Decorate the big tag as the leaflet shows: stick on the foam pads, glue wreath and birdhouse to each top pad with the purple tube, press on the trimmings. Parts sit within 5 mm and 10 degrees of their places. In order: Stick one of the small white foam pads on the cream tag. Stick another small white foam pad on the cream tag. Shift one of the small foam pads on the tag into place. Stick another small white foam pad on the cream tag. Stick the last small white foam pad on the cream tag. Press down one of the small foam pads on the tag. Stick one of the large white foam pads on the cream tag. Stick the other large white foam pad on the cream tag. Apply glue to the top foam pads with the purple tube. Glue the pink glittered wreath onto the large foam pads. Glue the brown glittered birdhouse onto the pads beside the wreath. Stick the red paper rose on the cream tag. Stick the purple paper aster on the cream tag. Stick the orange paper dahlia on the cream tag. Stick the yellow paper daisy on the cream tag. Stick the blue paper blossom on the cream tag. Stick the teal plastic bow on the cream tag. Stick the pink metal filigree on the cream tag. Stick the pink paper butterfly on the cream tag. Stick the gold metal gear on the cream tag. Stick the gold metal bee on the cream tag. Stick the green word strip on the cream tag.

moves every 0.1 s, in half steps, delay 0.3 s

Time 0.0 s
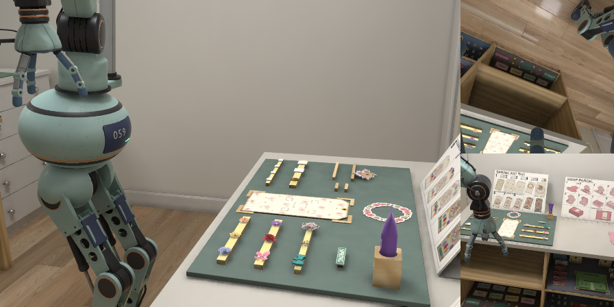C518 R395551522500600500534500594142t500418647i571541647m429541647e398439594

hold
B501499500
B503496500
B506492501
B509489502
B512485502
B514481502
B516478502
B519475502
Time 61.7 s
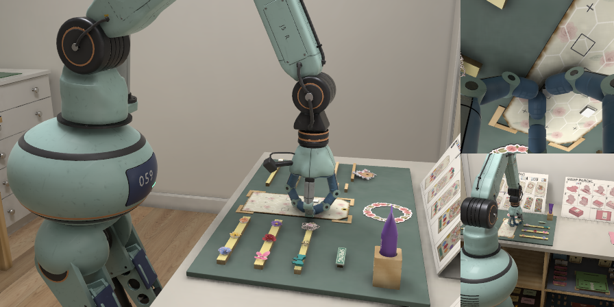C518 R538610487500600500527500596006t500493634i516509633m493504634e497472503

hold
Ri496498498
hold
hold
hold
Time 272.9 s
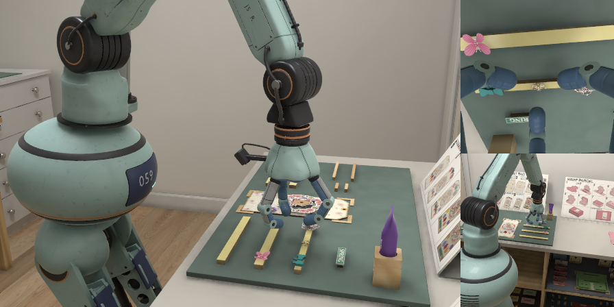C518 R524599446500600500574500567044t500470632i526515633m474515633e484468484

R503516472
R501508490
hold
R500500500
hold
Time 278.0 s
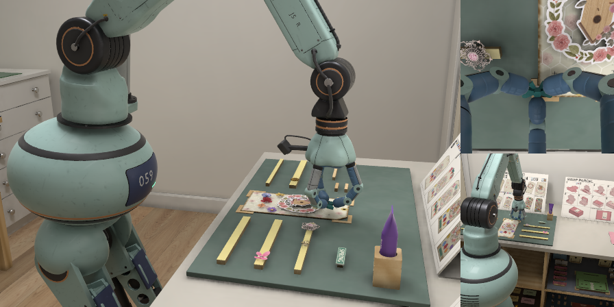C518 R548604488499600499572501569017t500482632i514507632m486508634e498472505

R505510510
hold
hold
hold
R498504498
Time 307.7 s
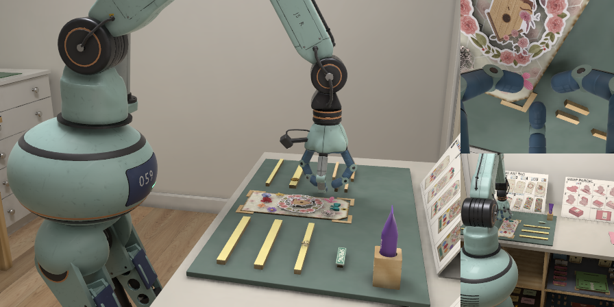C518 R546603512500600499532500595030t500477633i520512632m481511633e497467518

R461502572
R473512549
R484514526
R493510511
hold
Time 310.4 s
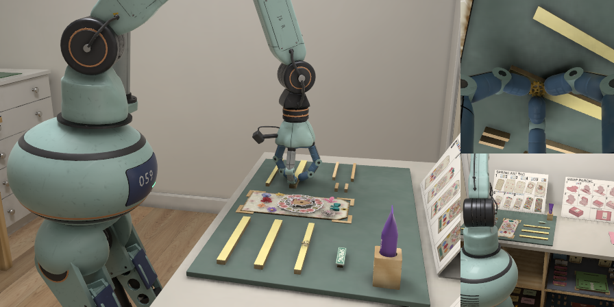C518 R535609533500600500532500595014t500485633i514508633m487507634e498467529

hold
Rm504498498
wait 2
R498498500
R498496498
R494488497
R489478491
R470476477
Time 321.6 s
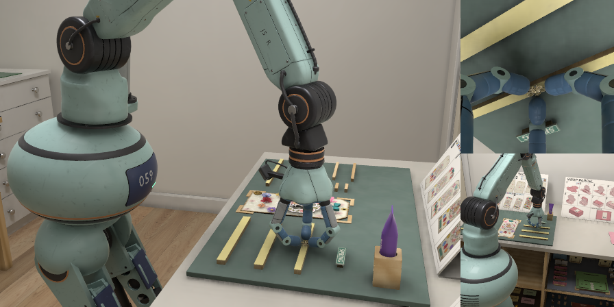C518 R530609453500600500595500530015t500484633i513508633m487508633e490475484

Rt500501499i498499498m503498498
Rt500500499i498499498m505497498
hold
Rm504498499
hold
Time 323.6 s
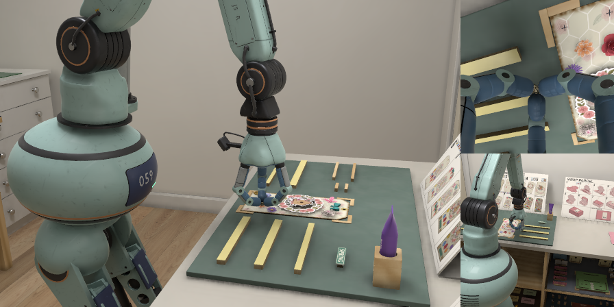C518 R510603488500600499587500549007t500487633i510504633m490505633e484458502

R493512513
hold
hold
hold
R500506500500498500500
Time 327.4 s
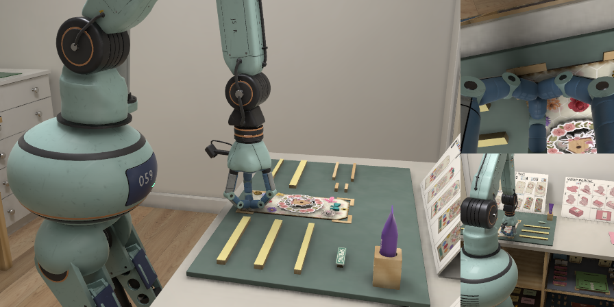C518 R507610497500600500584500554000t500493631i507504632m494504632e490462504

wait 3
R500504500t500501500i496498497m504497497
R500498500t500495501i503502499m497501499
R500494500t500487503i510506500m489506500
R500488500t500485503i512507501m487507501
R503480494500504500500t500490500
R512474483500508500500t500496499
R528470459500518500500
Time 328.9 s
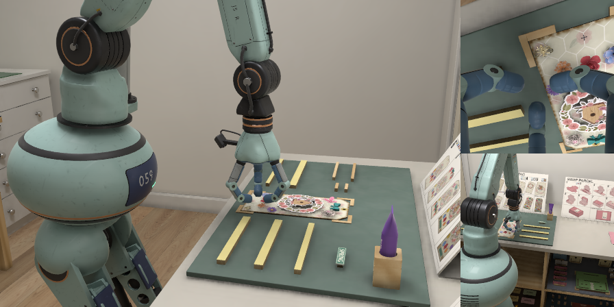C518 R515601484500600500593500537028t500477633i519511633m481511633e484459501

R558494416498538498500
R556496418498536498500
R558500416500536500500
R556504416500536500500
R553510422498534498500
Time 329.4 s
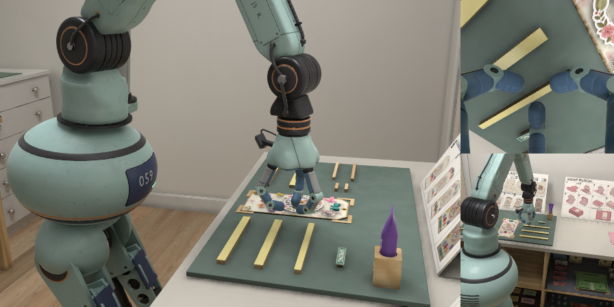C518 R530599461500600500600500503029t500477633i519511633m481511633e487466491

R545514431498530498500
R533516452498520498500
R518516474498512498500
R507510489
hold
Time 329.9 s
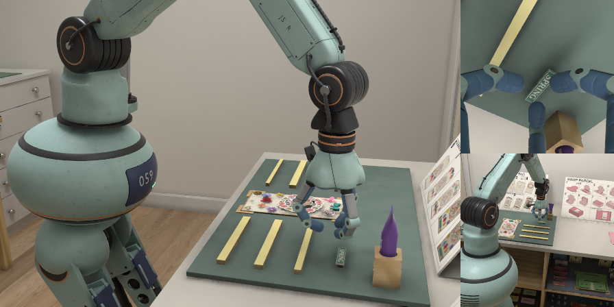C518 R542601443500600500597501475029t500477633i519511633m481511633e492480482

hold
hold
R500508502
R500516500500498500500
R502522500
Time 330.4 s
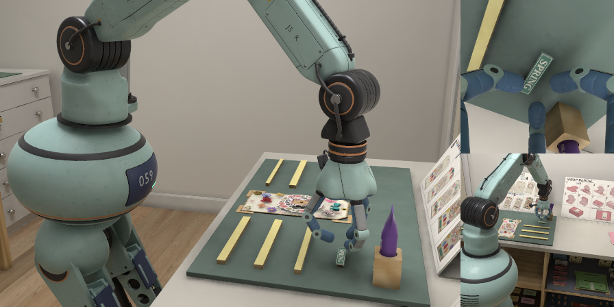C518 R544603440500600499596500472029t500477633i519511633m481511633e493482481

R502522500
R502518500
R500514500
R500510500
hold
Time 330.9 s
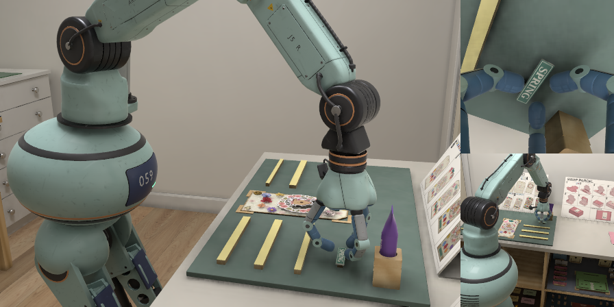C518 R544608440500600500596500473029t500477633i519511633m481511633e494485480

R500502500
hold
hold
hold
R500498498t500506500i495497500m505498500
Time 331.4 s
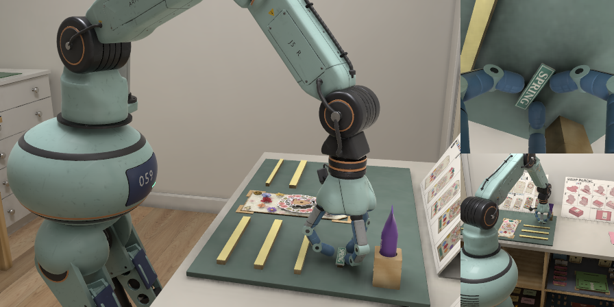C518 R544609440500600499596500473029t500477633i519511633m481511633e495486480

hold
Rt500505500i495497499m505497500
Rt500504500i495497499m505497500
Rt500503500i495496499m500499499
Rt500499500i495496499
Ri495496499
Ri495496499
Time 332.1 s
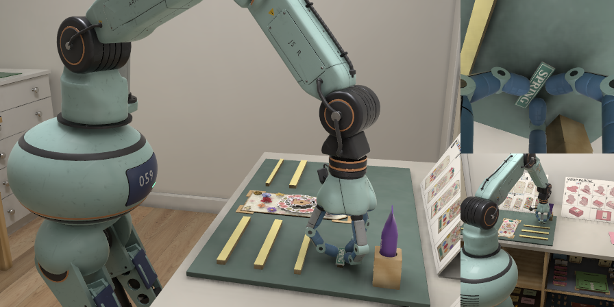C518 R544609440500600499596500473017t500484633i513509634m486509634e494486480

Ri495496499
R500498500i495496499
R498494500i495495499
R498490502t500502499i498497497m502499500
R498488504t500504498i498497496m503499499
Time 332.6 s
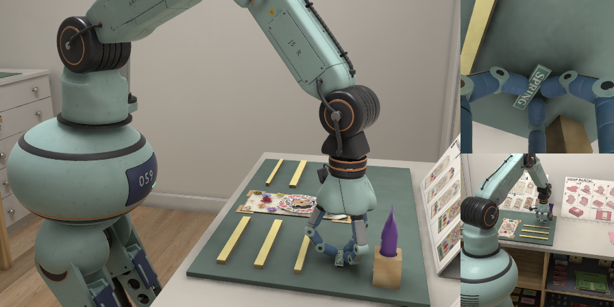C518 R544609440500600499596500473015t500482633i509507634m485508632e494486480

R498492502
hold
R500500500
hold
R500500502
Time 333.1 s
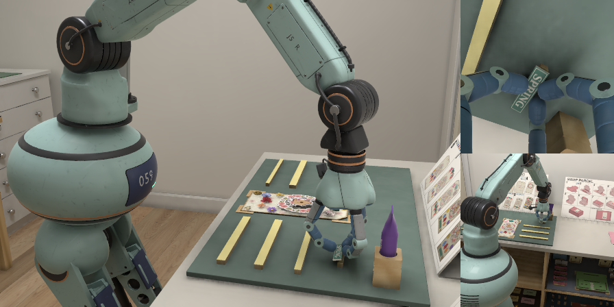C518 R544607441500600499596500473012t500482633i506506632m487508631e494484480

R495494509
R490488519
R480484538
R468484559500500498500
R461486574498500496500
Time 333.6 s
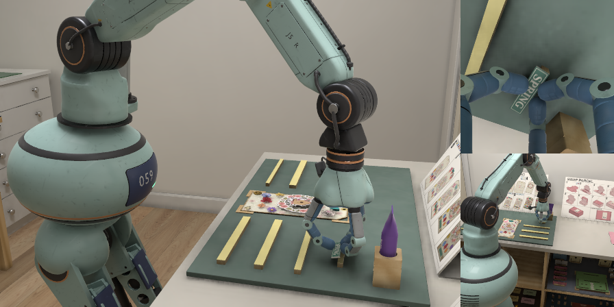C518 R543605443500600499596499473011t500482633i506506632m488508631e493482482

R456488583498500496500
R454492587498500496500
R454494587497500494500
R454496587
R454498587500500496500
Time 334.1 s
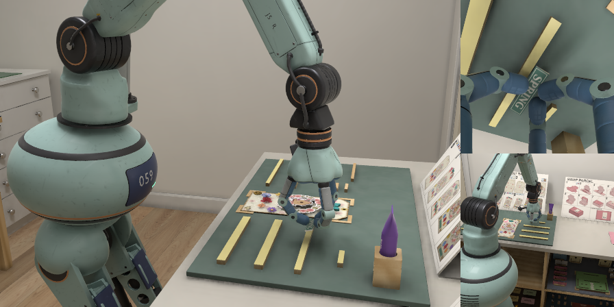C518 R531602465505600497596495473011t500482633i506506632m488507631e489467492

R452502587500500496500
R452502587500500496500
R454504587501500494500
R455508589
R460512580502500496500
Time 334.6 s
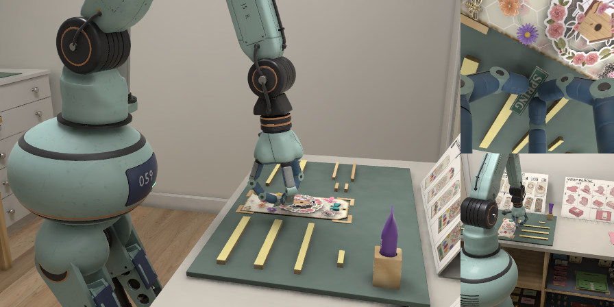C518 R519602489509599495596490473011t500482633i506506632m488507631e485458504

R467516568502500496500
R476518547
R489516529500500500500
R497508512
hold
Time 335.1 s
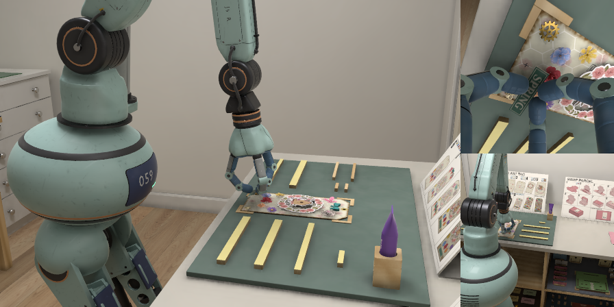C518 R510605506513599496595486473011t500482633i506506632m488507631e487457512

R500500500
hold
hold
R500504502
R500508502502498498500
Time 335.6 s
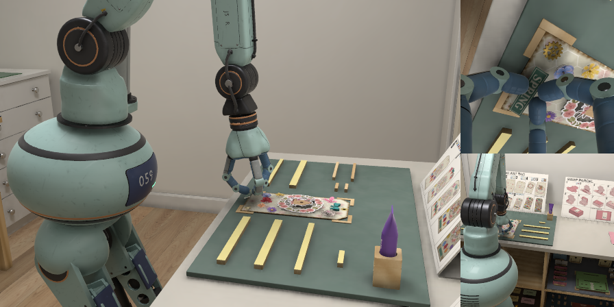C518 R510606507513599496595486473011t500482633i506506632m488507631e488458513

R502510500504498498500
R500512500506500499500
R500510500
R500508500
R500506500
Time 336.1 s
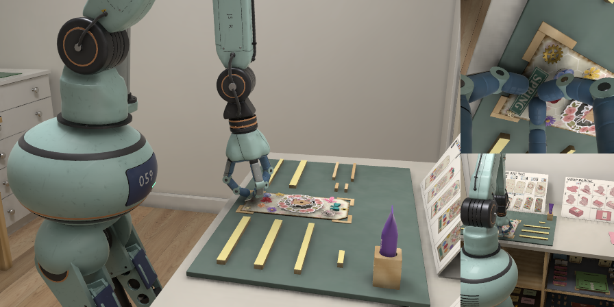C518 R510609508514599499595486473011t500482633i506506632m488507631e489460512

R500504500
R500504500
hold
hold
hold
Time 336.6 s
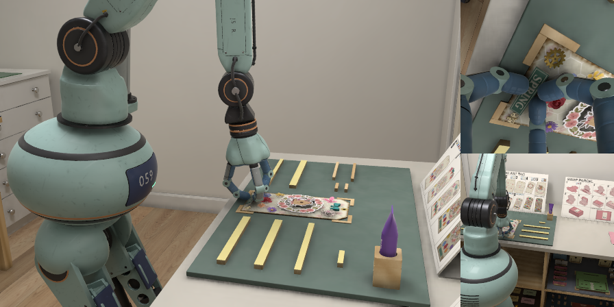C518 R510610508514599499595486473011t500482633i506506632m488507631e491461511

Rt500502499i502498500m499500500
Rt500500499i507501501m497501501
Rt500498500i511503501m496502501
Rt500498500i510503501m496502501
Ri509504501
hold
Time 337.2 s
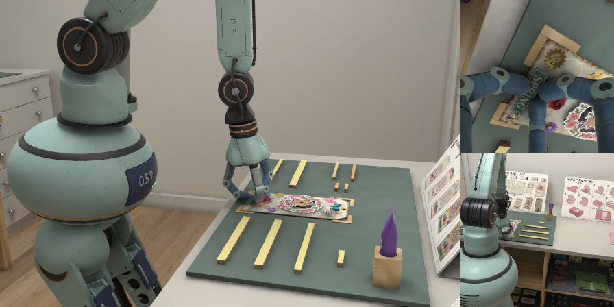C518 R510610508514599499595486473016t500482632i511507632m486509632e491461511

Ri506503502
hold
Ri505503503
R500500502
R500498502
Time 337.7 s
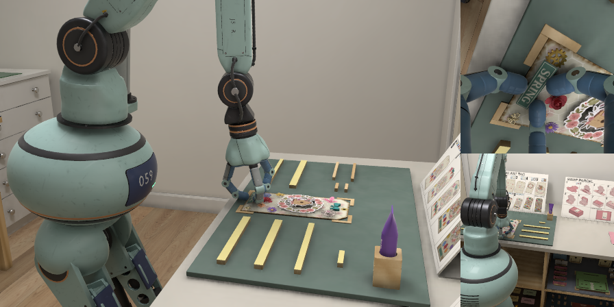C518 R510610508514599499595486473023t500480633i516509631m483510633e491461511

hold
R498496500i504502503
R498494500i503501503
Ri501500502
Ri499500500
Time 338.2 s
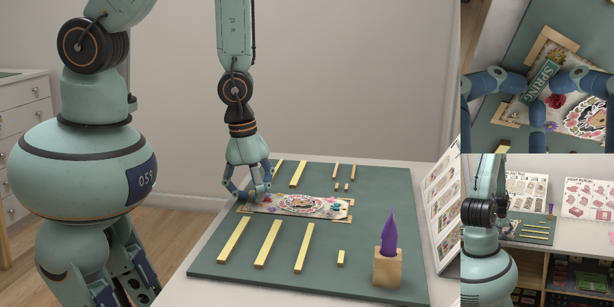C518 R509609508514599499595486473025t500480633i520511633m483510633e490461511

Ri498499500
Ri498499499
Ri498499499
Ri498499499
Ri498499499
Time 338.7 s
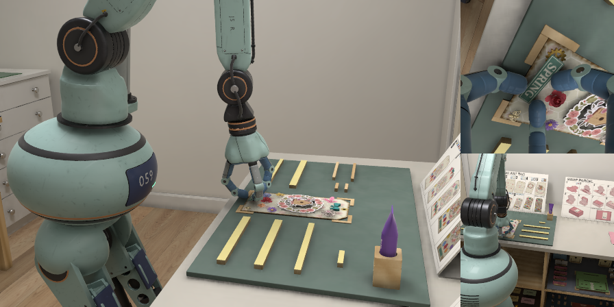C518 R509609508514599499595486473025t500480633i520511635m483510633e490460511

Ri498499499
Ri498499499
hold
Ri499500499
hold
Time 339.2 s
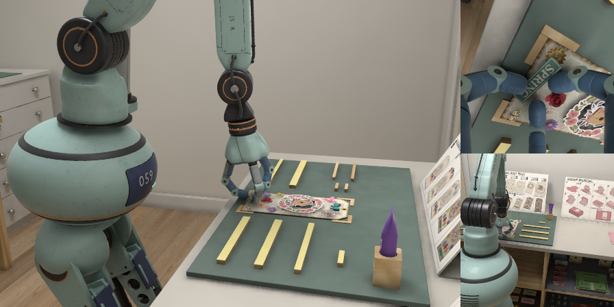C518 R509609508514599499595486473023t500480633i517510633m483510633e490460511

Ri501500500
hold
hold
hold
R500498500t500502500i498499500m502499500
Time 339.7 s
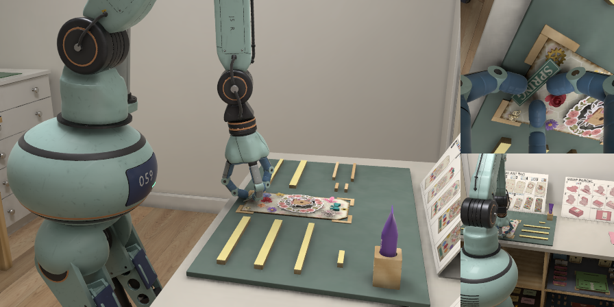C518 R509609508514599499595486473023t500481633i517509632m483510633e490460511

R500498498500498500500t500502499i497499499m503498499
R500498496498494500500t500502499
R499498492496494500500t500502499i497499499m502499499
R501500492494492501500t500500501i501500501m500500501
R501500492494492501500
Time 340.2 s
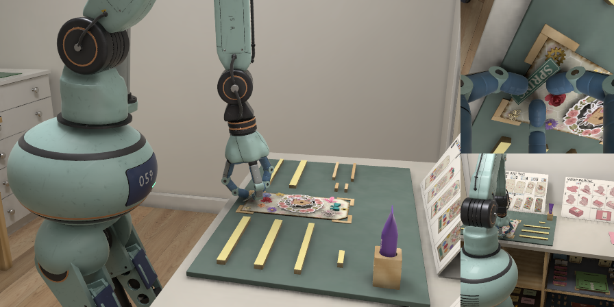C518 R509608508514599499596486474019t500482632i515509632m485509632e489460511

R501502494496494500500
R500502496498496498500
hold
R500500498
hold
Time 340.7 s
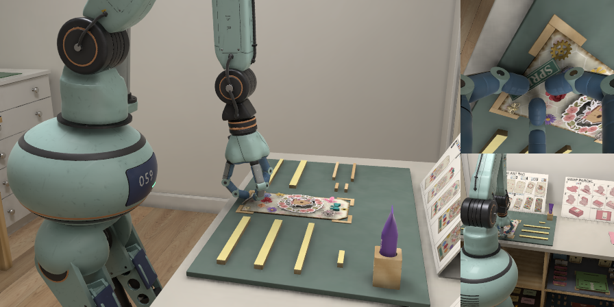C518 R509609506514599496597485481019t500483633i515508633m485509633e490460511

R500500500
hold
hold
hold
hold
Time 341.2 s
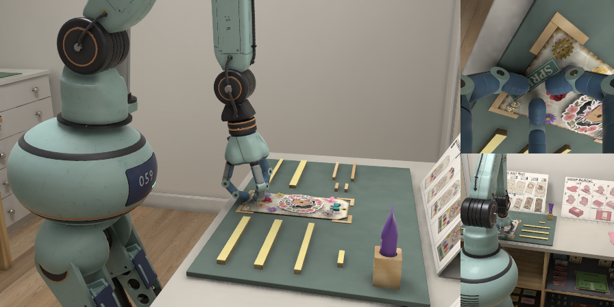C518 R509609505515599496597485481019t500483633i515508633m485509633e490460511

hold
hold
hold
hold
hold
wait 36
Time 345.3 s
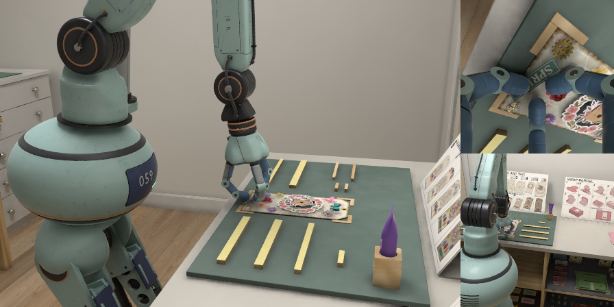C518 R509609505515599496597485481019t500483633i515508633m485509633e489460511

hold
hold
hold
hold
hold
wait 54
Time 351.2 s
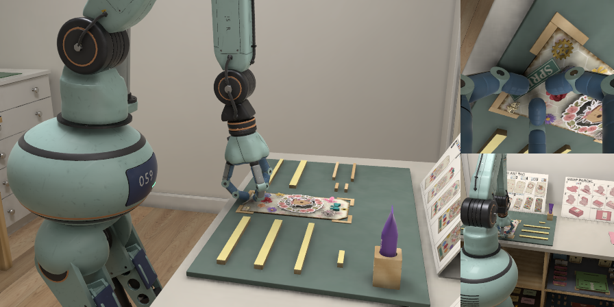C518 R509609505515599496597485481019t500483633i515508633m485509633e489460511

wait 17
Rt500504500i497498500m503498500
R500500502t500502499i497499499m503498499
R500500504t500502499i496498498m503498498
Rt500502499m503498498
hold
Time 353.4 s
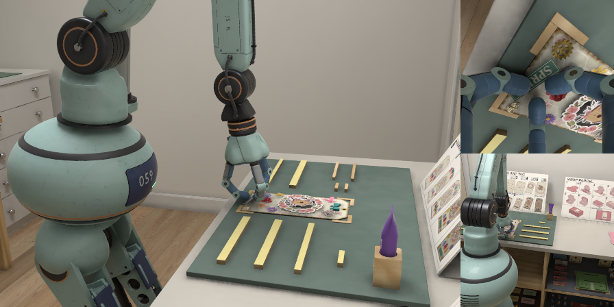C518 R509609506515599496597485481014t500485632i513508633m487507632e490460511

Ri498499499
hold
Rm501500500
Rt500501500
Ri498498499
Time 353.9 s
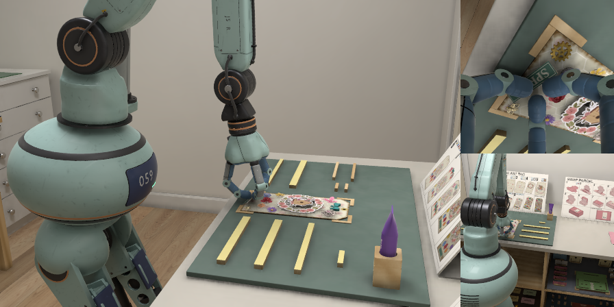C518 R509609506515599496597485481010t500487632i512507632m490506631e490460511

hold
Rt500501500i497498499
R498500500
R498498502498500502500
R500496502496498502500
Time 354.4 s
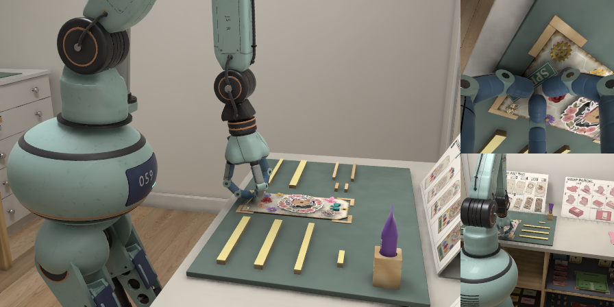C518 R509608506515599496597485481009t500488632i512507632m491506631e490460511

R502496500496494500500i499499499
R502498500498492500500m499500501
R502498500498486500500t500499501i501500500
R502500500498482500500
R502500500498482502500
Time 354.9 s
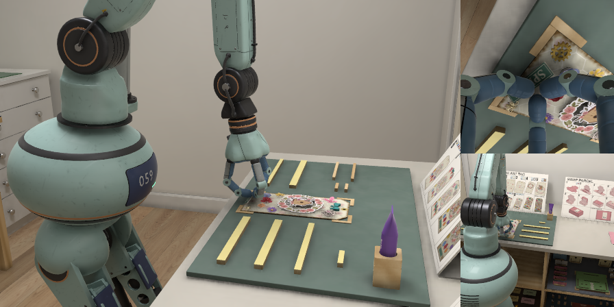C518 R510608506514599494598486486007t500488632i510506632m490506631e489459513

R502502500498484502500
R504502500498488500500
R502502500498492500500
hold
R500500500500498500500
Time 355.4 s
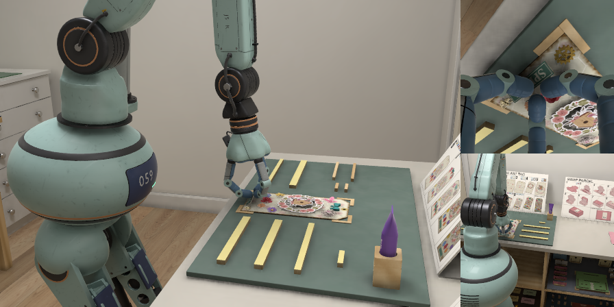C518 R510608506514599494599486500008t500487632i511506632m490506632e489460512

hold
hold
R500500500500504500500
R500500502500508500500
R500502502500508500500
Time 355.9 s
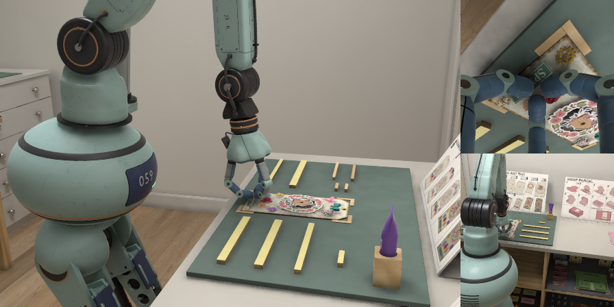C518 R510608506514599494599487502008t500487632i511506632m490506632e489460512

R500504500m499501501
R500504500500502500500
R500504500
hold
hold
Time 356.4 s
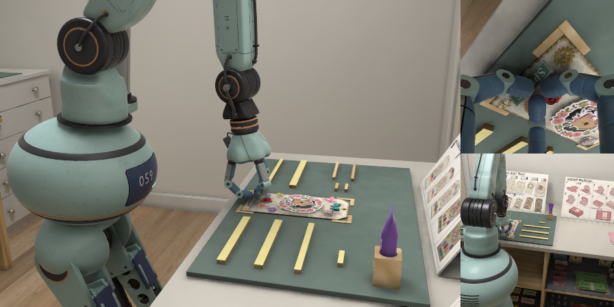C518 R510609506513599494599487498009t500487632i511506632m489506632e490460513

hold
R500498500
R500496500500502500500
R500496500502508498500
R500498500502514498500t500499500i501501501m499500500
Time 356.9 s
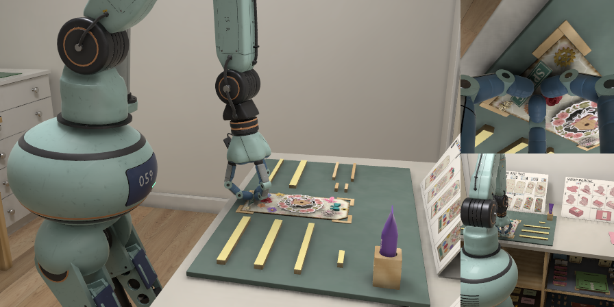C518 R510609506513599494599487498009t500487632i511506632m489506633e490460513

R498500500504518500500
R498500500504512500500
hold
hold
hold
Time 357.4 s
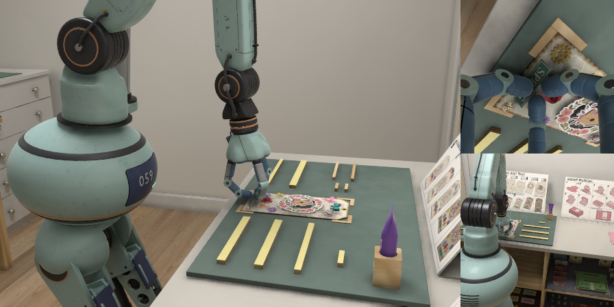C518 R510608506514599494598486487011t500486632i512507633m488506633e490460513

hold
hold
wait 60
R500502500502504500500
R498502500502508500500
R498502500502510500500
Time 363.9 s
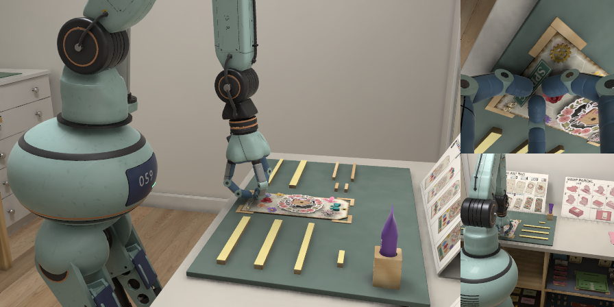C518 R510608506514599494598486486011t500486632i512507633m488506633e490460512

R498502500502508498500
R498502498502506498500
R498502498502506500500
hold
hold
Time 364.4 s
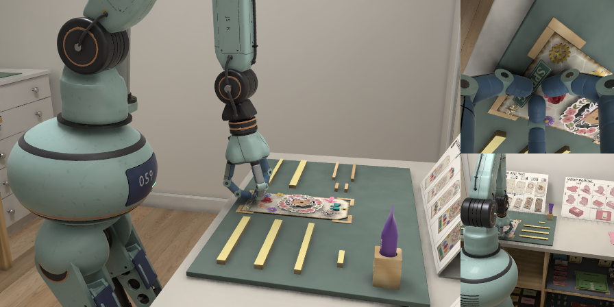C518 R509609506514599495597485479011t500486632i512507633m488506633e490460512

hold
hold
hold
hold
hold
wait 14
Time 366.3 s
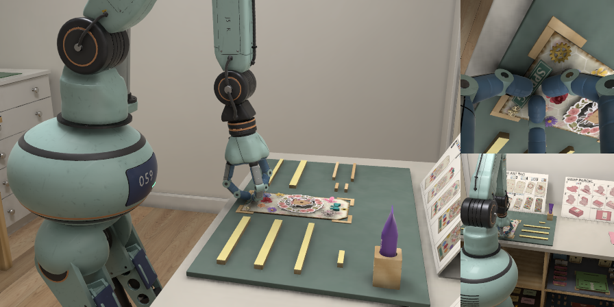C518 R509609506514599496596485478011t500486632i512507633m488506633e490461512

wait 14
Rt500499500i501501500m499501500
Rt500496500i504502500m496503500
R504502500
hold
R504500500
hold
hold
